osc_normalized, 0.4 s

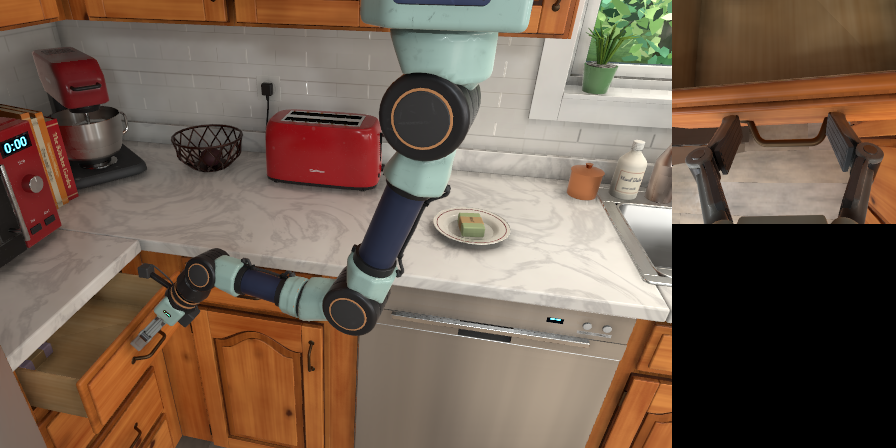R 546 -44 80, 66 9 -75, 0 -99 -12, 78. Camera -15 637 800, 19 -85 -50, -98 -22 1

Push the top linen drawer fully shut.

[0.554, 0.003, -0.008, -0.002, -0.178, -0.021, -0.63]
